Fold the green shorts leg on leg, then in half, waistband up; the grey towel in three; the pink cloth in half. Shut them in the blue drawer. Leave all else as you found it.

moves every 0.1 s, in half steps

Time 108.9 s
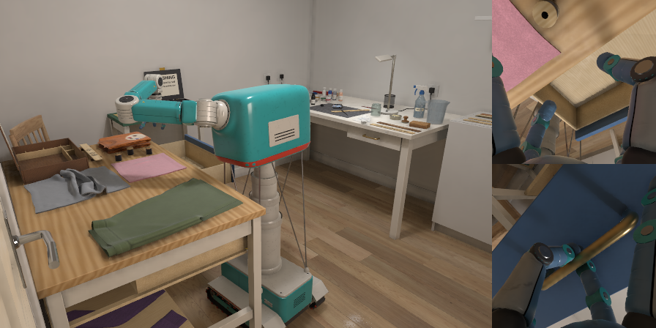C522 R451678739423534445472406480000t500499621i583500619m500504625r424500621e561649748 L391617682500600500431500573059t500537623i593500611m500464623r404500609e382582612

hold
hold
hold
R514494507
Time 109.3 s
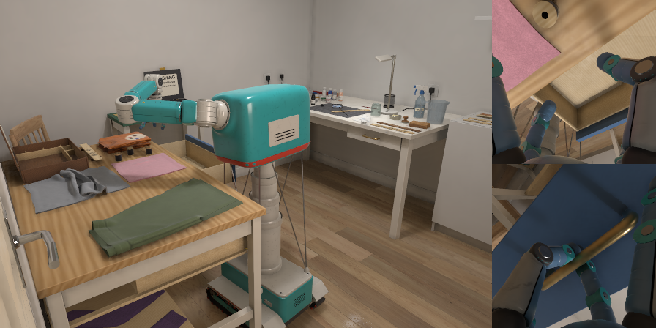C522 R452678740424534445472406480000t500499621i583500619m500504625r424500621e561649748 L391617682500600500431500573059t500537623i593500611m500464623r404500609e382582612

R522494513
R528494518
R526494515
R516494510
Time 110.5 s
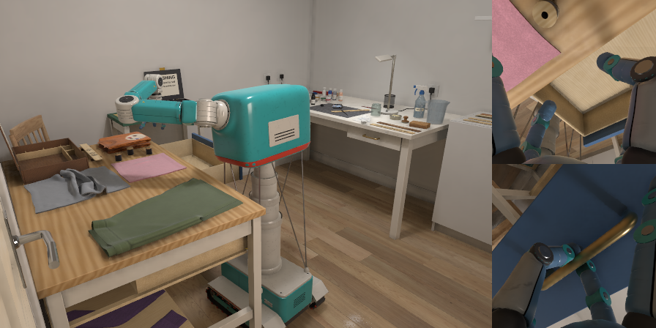C522 R461678746424534445472406481000t500499621i583500619m500504625r424500621e568648749 L391617682500600500431500573059t500537623i593500611m500464623r404500609e382582612

R508494503
hold
hold
R514494507
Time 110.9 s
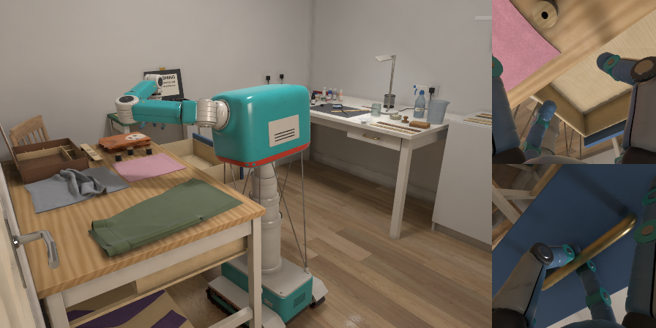C522 R462678747423534445472406480000t500499621i583500619m500504625r424500621e569648749 L391617682500600500431500573059t500537623i593500611m500464623r404500609e382582612

R520494512
R516494510
hold
R503494500
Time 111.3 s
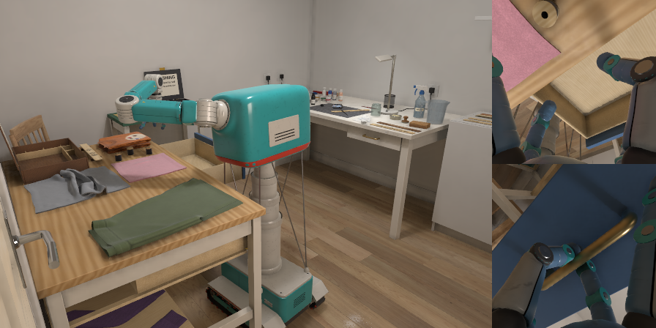C522 R464678748423534445472406481000t500499621i583500619m500504625r424500621e571648749 L391617682500600500431500573059t500537623i593500611m500464623r404500609e382582612

hold
R504494502
R511494507
R520494512e514490507
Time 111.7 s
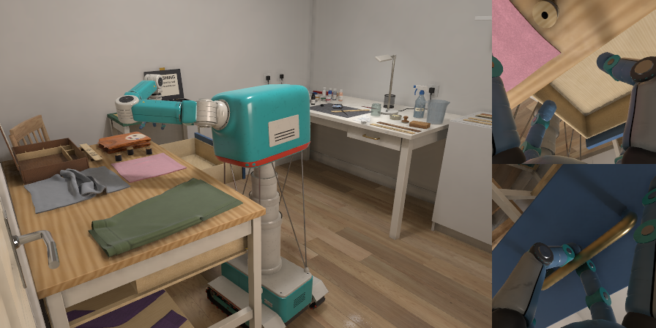C522 R464678749424534445472406481000t500499621i583500619m500504625r424500621e571647749 L391617682500600500431500573059t500537623i593500611m500464623r404500609e382582612

R518494511
hold
hold
hold
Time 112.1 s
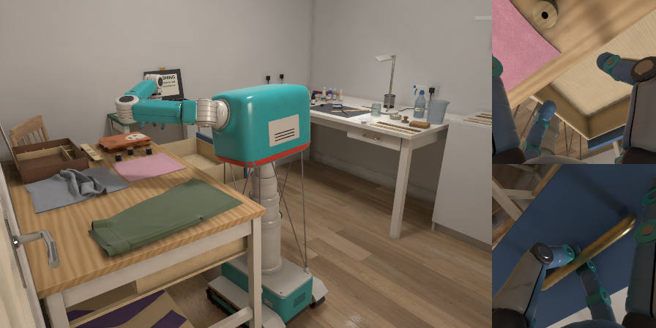C522 R467678750423534445472406481000t500499621i583500619m500504625r424500621e572646750 L391617682500600500431500573059t500537623i593500611m500464623r404500609e382582612

hold
hold
R512494505
R520494512
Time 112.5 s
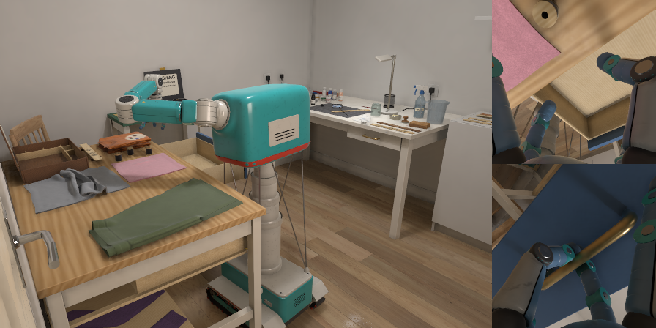C522 R467678751423534445472406481000t500498621i583500619m500504625r424500621e573646750 L391617682500600500431500573059t500537623i593500611m500464623r404500609e382582612

R518494511
hold
hold
hold
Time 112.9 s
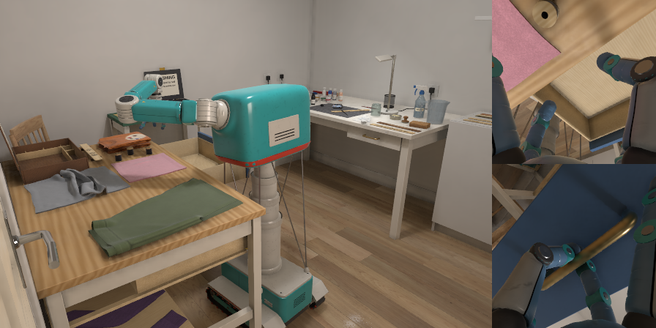C522 R469678752423534445472406481000t500499621i583500619m500504625r424500621e574646750 L391617682500600500431500573059t500537623i593500611m500464623r404500609e382582612

R512494505
R520494512
R518494511
hold
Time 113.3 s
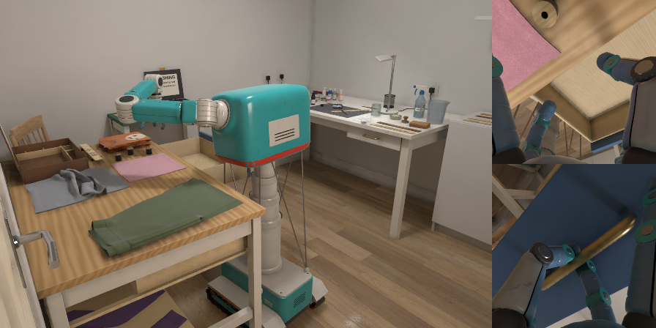C522 R471678754423534445472406481000t500498621i583500619m500504625r424500621e575646750 L392617682500600500431500573059t500537623i593500611m500464623r404500609e382582612

hold
hold
R512494505
R519494510
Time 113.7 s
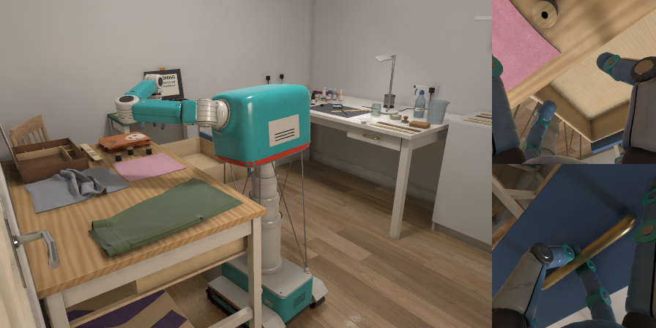C522 R472678754423534445472406481000t500498621i583500619m500504625r424500621e576645750 L392617682500600500431500573059t500537623i593500611m500464623r404500609e382582612

R516494510
L503496497
hold
hold
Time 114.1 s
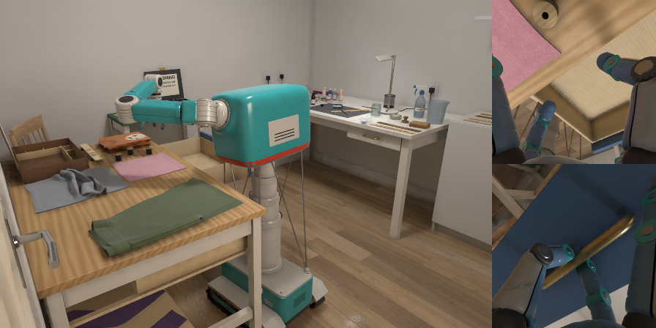C522 R472678754424534445473406481000t500498621i583500619m500504625r424500621e576645750 L391617682500600500431500573059t500537623i593500611m500464623r404500609e382582612

R505496503t500515489i504500497m500472475r494500498
R500496500t500504498m500490492r490500495
R500494497t500493501i509500493m500505498r488500493
Rt500486501m500512498r489500493
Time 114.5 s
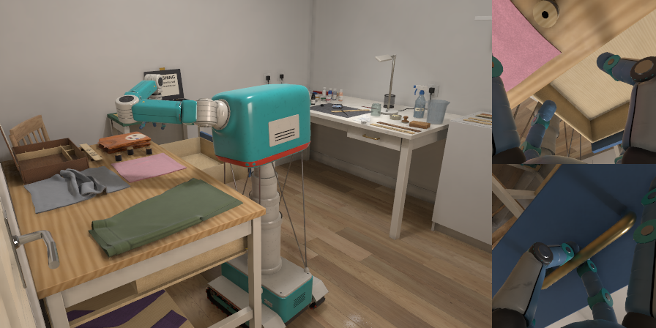C522 R472678754423534445472406481000t500497622i583500619m500504624r418500619e576645750 L392617682500600500431500573059t500537623i593500611m500464623r404500609e382582612

Rt500479501i508500494m500521499r489500492
Rt500479501i511500491m500525500r492500494
Rt500483500
Rt500490500i507500494m500511500r497500497
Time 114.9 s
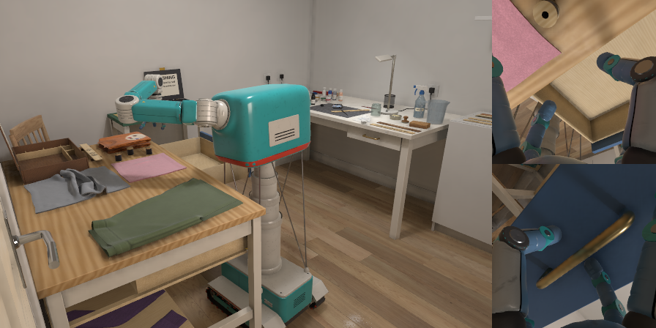C522 R472677754423534445472406481041t500473623i592500612m500527623r406500611e576645750 L392618682500600500431500573059t500537623i593500611m500464623r404500609e382582612

hold
Ri503500497
R504496502
R523488515r498500498
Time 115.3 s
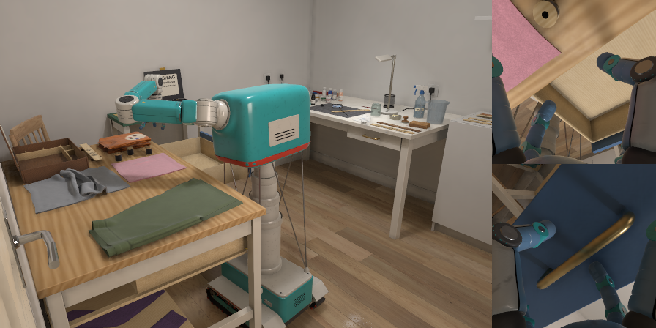C522 R472677754423534445472406481050t500468623i594500610m500531623r407500611e576645750 L392618682500600500431500573059t500537623i593500611m500464623r404500609e382582612

R544478530i503500497
R552472537r498500498
R548472535
R531482521r498500498
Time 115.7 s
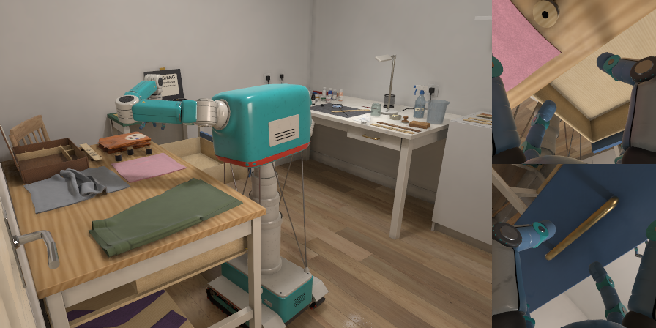C522 R481674761423534446472406480050t500468623i594500610m500531623r407500612e583642751 L392617682500600500431500573059t500537623i593500611m500464623r404500609e382582612

Rr498500498
Rr496500496
hold
hold
R502496499
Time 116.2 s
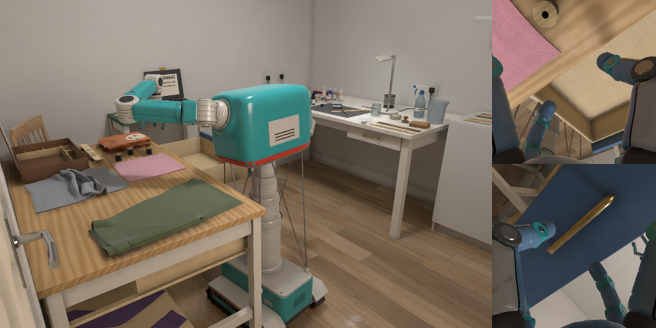C522 R484672762423534445472406481050t500468623i594500610m500531623r408500612e584642751 L392617682500600500431500573059t500537623i593500611m500464623r404500609e382582612

R503492500503496500500t500491500m500509500 L503496500t500505500m500494500
R504484502507492499500t500490500m500510500e500484516 L504496502
R505476503511488498500 L504498505e501488504
R505474503513486500500 L504498505e501480502
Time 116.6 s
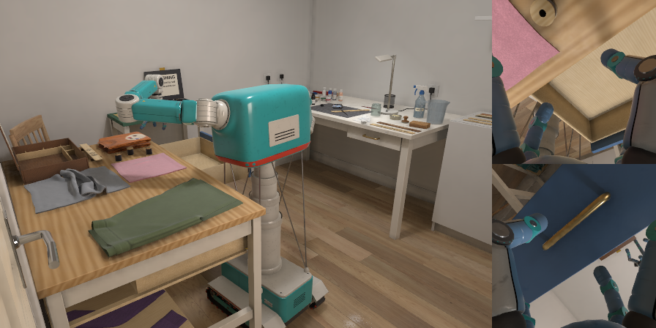C522 R484670763427538443473407473068t500459623i594500610m500540623r408500612e584639754 L392618683500600500431500573069t500541623i593500611m500459623r404500609e382581613

R505472503514486498500 L505496503
R505472503514484498500 L507496505
R504468502517482498500 L505498506
R504466502517480498500 L507498508
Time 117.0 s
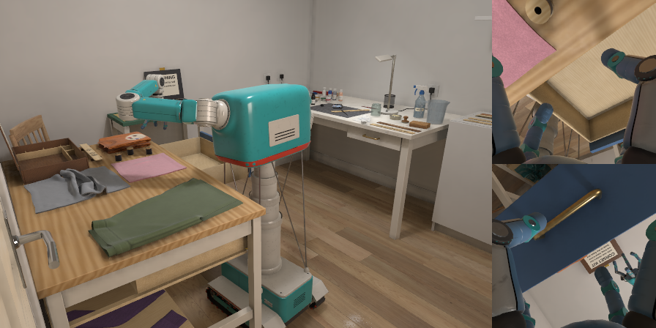C522 R485664764435545439476412459070t500458623i594500610m500541623r408500612e582634758 L393618684500600500431500573070t500541623i593500611m500458623r404500609e382580614

R504464502519480497500 L508498506
R503466503520480499500 L507498508
R501464502520478499500 L507498508
R503464500520478499500 L508496509
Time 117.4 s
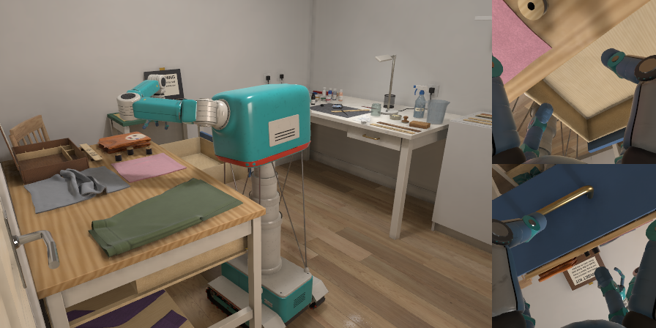C522 R486657764446555437483419444070t500458623i594500610m500541623r408500612e579628763 L394618686500600500431500573070t500541623i593500611m500458623r404500609e382580616

R503462500521476497500 L508496509
R502462499521476497500 L509498508
R499464498521476497500 L507498508
R499464498523476499500 L508498509
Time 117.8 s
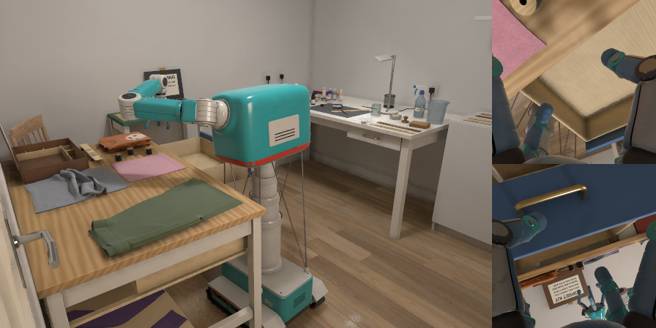C522 R486651764458566438493429429070t500458623i594500610m500541623r408500612e575622767 L396618688500600500431500573070t500541623i593500611m500458623r404500609e383580618

R499464498524474498500 L508498509
R499464498524474498500 L508498509
R496464495524474498500 L508498509500498500500
R493464492524476498500 L509498508
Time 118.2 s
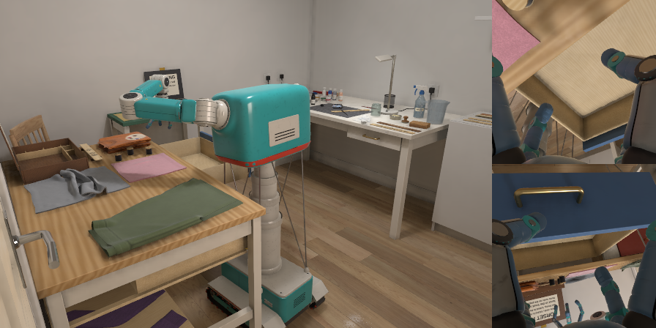C522 R486644764471578444507443418070t500458623i594500610m500541623r408500612e570616771 L397619690500600500431500572070t500541623i593500611m500458623r404500609e383581621

R492466491524476498500 L509498508
R491466489524474498500 L509498511
R488468486523474499500 L509498511
R484468485523474499500 L508498509
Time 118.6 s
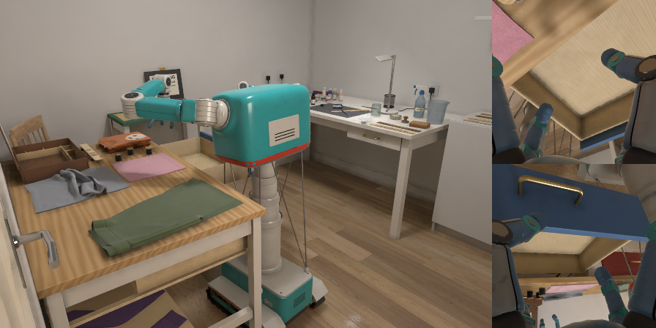C522 R484638762481587454523458412070t500458623i594500610m500541623r408500612e564610773 L399619693500600500431500572070t500541623i593500611m500458623r404500609e384581623

R483470483523476496500 L509498508
R482470482521476497500 L508498509
R480472480521476497500 L508498509
R479474479523476499500e463466506 L508498509
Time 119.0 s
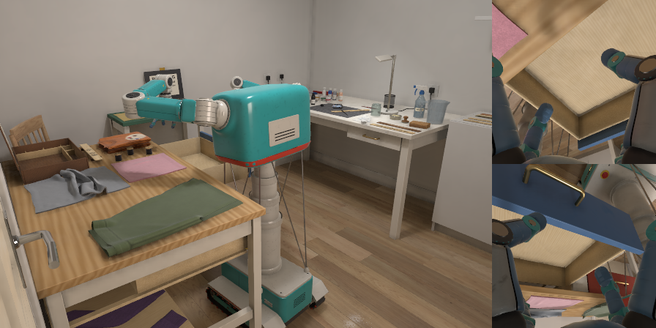C522 R479632759491594467538472412070t500458623i594500610m500541623r408500612e555605775 L401619695500600500431500572070t500541623i593500611m500458623r404500609e385581625

R479474479523478499500e466456506 L508498506
R479474479520478499500e467452505 L508498506
R479476479519480497500e467450502 L507498508
R479478479517480498500e467458499 L507500508
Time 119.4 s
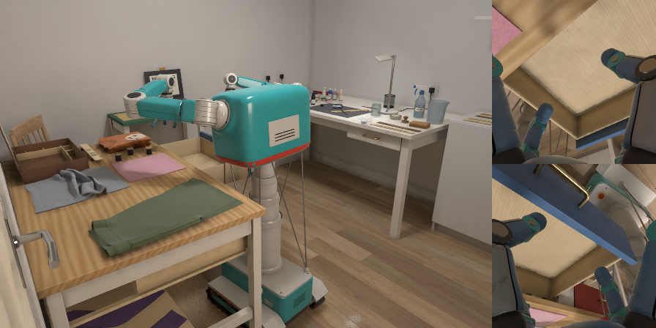C522 R475628755497598480552485416070t500458623i594500610m500541623r408500612e547595776 L402620697500600500431500572070t500541623i593500611m500458623r404500609e385581628

R479480479517480498500e465464496 L507498508
R479482479517482498500e466464495 L508498506
R480482480516484500500e468464493 L507498505
R483484480516484500500 L507498505
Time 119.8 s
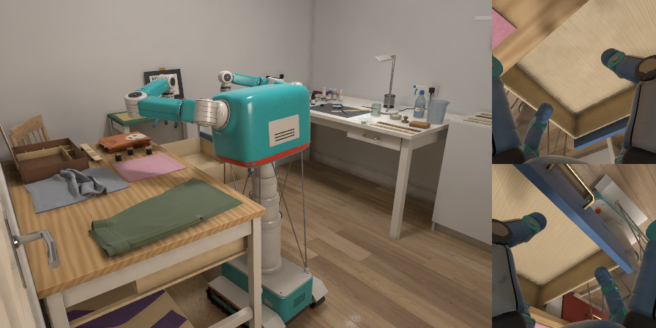C522 R471625751499600491561493421070t500458623i594500610m500541623r408500612e540587774 L403620698500600500431500572070t500541623i593500611m500458623r404500609e386581629

R484486482513486500500 L504498505
R484486485511488498500e471478491 L504498505
R488488489510490499500e481480493
R495492494e492488497 L503498500
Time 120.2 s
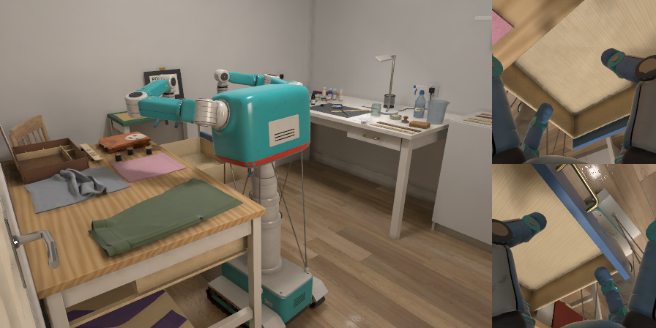C522 R467622748500600500569500428070t500458623i594500610m500541623r408500612e534582773 L403620699500600500431500572070t500541623i593500611m500458623r404500609e386581630

hold
hold
R502498499
R502494499 L502492499
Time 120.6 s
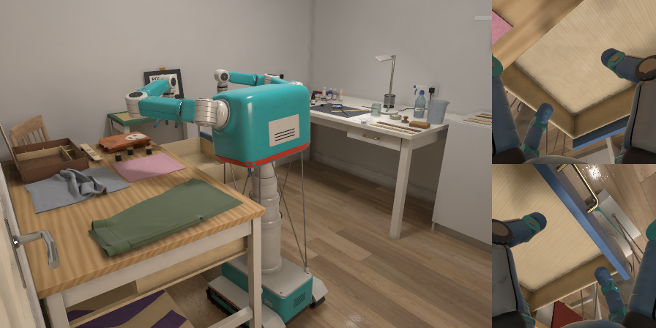C522 R467623748500600500569500428070t500458623i594500610m500541623r408500612e534582773 L404620699500600500431500572070t500541623i593500611m500458623r404500609e386581631

R502484499e499498498 L502484499e501486502
R502472499e499490496 L502472499e503472500
R502462499e499478496 L502460499e504460499
R503452497e499470496 L503450497e506456500
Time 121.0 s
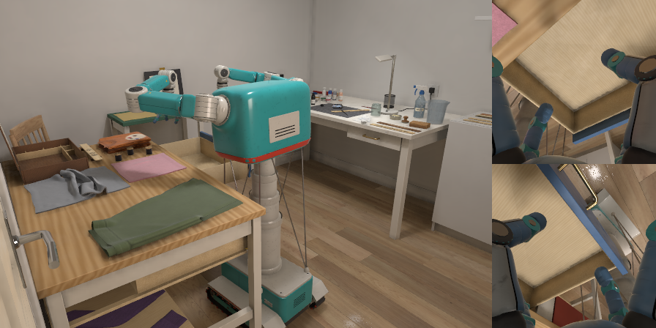C522 R467616748500600500569500428070t500458623i594500610m500541623r408500612e534579772 L404614699500600500431500572070t500541623i593500611m500458623r404500609e387576630

R502450499e498468494 L500448497e506458500
R500450500e499462493 L502450499e506456500
R502452499e500462494 L502454499e504454499
R502454499e500462494 L502454499e504452499
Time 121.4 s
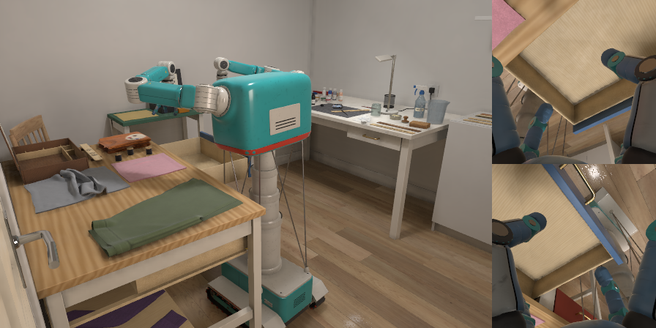C522 R467606748500600500569500428070t500458623i594500610m500541623r408500612e534571771 L404603699500600500431500572070t500541623i593500611m500458623r404500609e388566630

R502452499e499460496 L502452499e504452499
R502456499e500462494 L502456499e503456500
R502458499e500464494 L502456499e503458500
R502454499e500462494 L502454499e503456500
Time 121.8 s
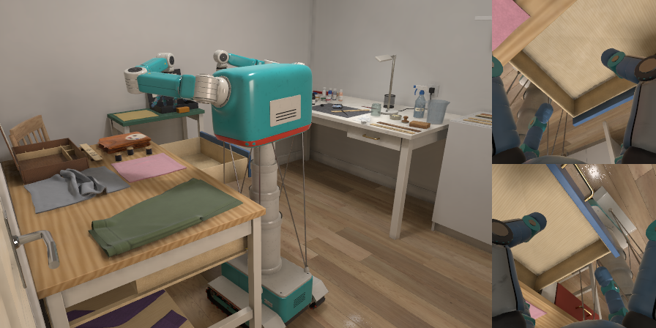C522 R467597748500600500569500428070t500458623i594500610m500541623r408500612e534563770 L404594699500600500431500572070t500541623i593500611m500458623r404500609e389556630

R502452499e500460497 L502452499e503454500
R500458497e500466497 L502458499e503460500
R500460497e500466497 L500460497e503462500
R502456499e500464497 L502458499e503460500
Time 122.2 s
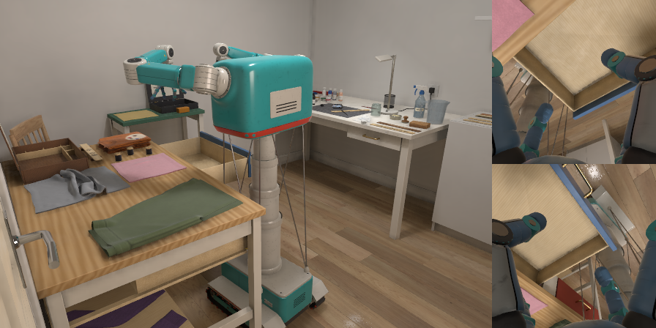C522 R467588748500600500569500428070t500458623i594500610m500541623r408500612e534555769 L404585699500600500431500572070t500541623i593500611m500458623r404500609e389547630

R502456499e500464497 L502458499e503458500
R502460499e500466497 L502460499e503458500
R502468499e502472499 L502468499e500462500
R502480499e500484497 L502480499e503474500
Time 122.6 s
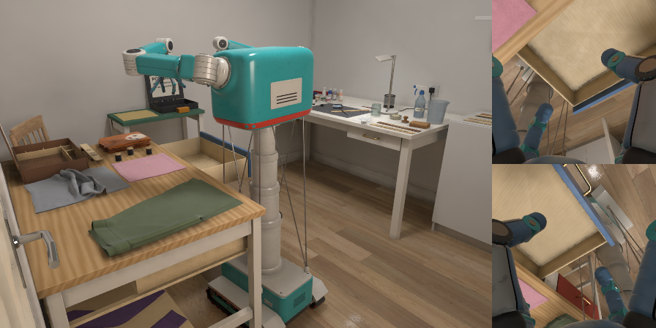C522 R467580748500600500569500428070t500458623i594500610m500541623r408500612e534548769 L404578699500600500431500572070t500541623i593500611m500458623r404500609e389538629

Re499498498 L502490499e500492500
R502496499
hold
L502492499500500500500
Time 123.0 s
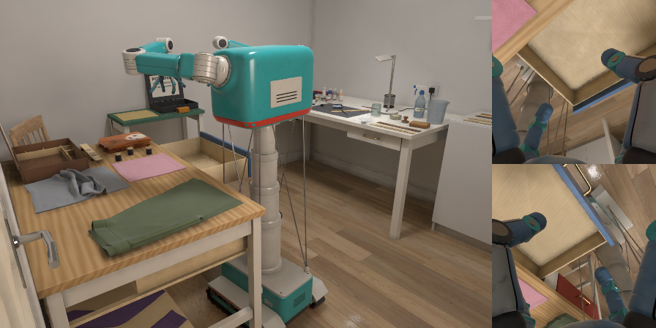C522 R467580748500600500569500428070t500458623i594500610m500541623r408500612e534547769 L404578699500600500431500572070t500541623i593500611m500458623r404500609e389537629

hold
L502496499 B500500501
B497500507
B493500517
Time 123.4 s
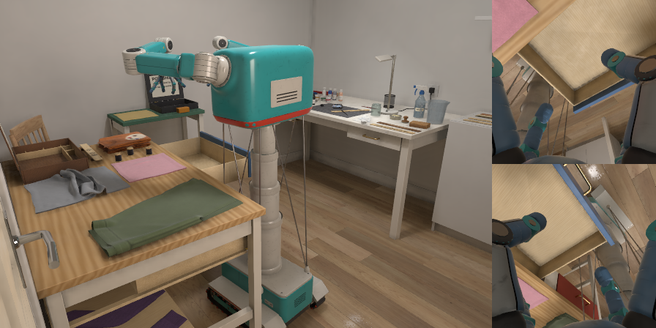C522 R467580748500600500570500428070t500458623i594500610m500541623r408500612e534547768 L403578698500600500430500571070t500541623i593500611m500458623r404500609e390537629

B490500529
R502494493500500500500 L502494493 B486501540
B482502550
B479502562
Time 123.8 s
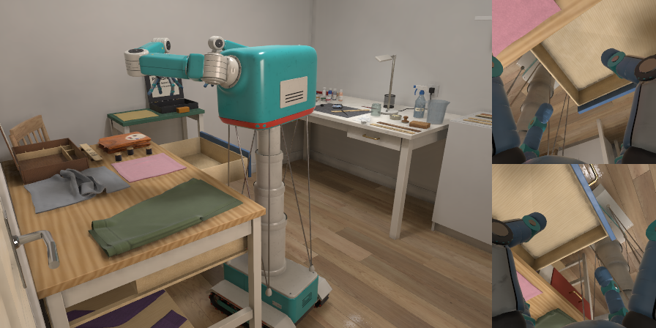C522 R462580738500600500577500436070t500458623i594500610m500541623r408500612e527547766 L404578682500600500423500564070t500541623i593500611m500458623r404500609e397537614

L502496496 B477503573
R501498497 B474505583
R499498498 B472506594
L501496497 B471507603
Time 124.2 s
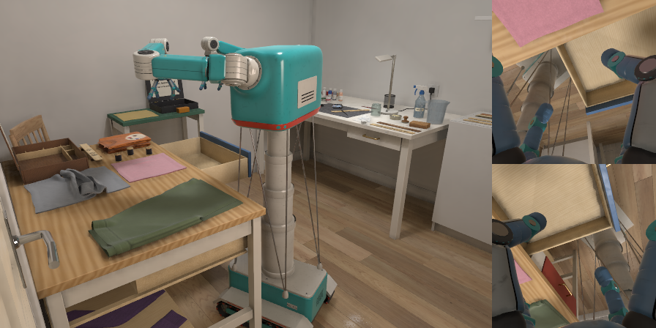C522 R455580720500600500587500451070t500458623i594500610m500541623r408500612e515547760 L408578654500600500413500549070t500541623i593500611m500458623r404500609e412537587

L501496497500498500500 B471509606
B472511607
R500496500 B473513606
L500498500 B474515603
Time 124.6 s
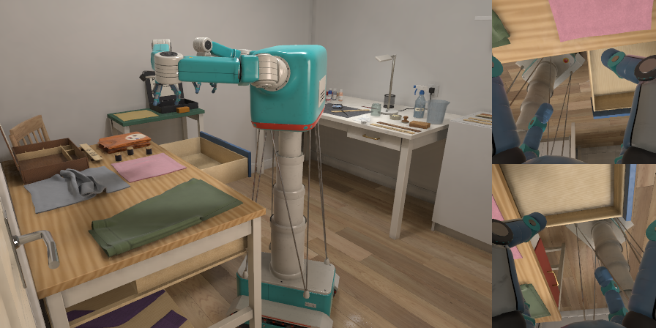C522 R449580696500600500596500472070t500458623i594500610m500541623r408500612e498547749 L419577622500600500404500527070t500541623i593500611m500458623r404500609e438537558

B475517599
B477519594
B480521586
B483523579
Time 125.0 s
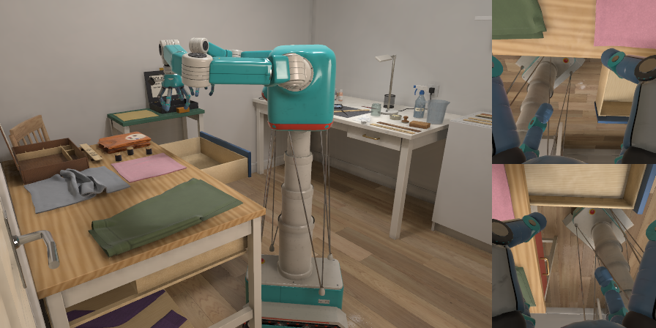C522 R448580677500600500599500489070t500458623i594500610m500541623r408500612e486547737 L432577599500600500400500509070t500541623i593500611m500458623r404500609e463537538

B485525570
B488526561
R502496502 L500496502 B492528550
B496529534
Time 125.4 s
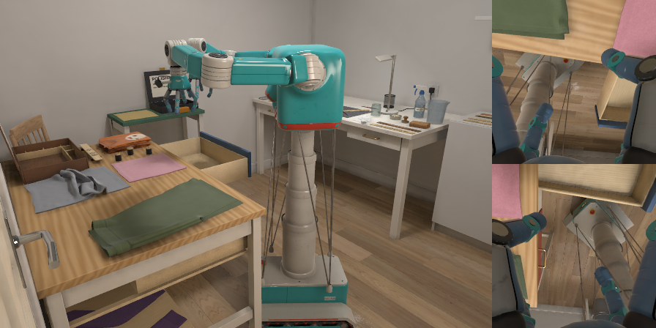C522 R447580666500600500600500501070t500458623i594500610m500541623r408500612e478547729 L439577586500600500400500498070t500541623i593500611m500458623r404500609e479537529

R500498502 L498498502500502500500 B500531521
B504532516
B507533512
B510534512
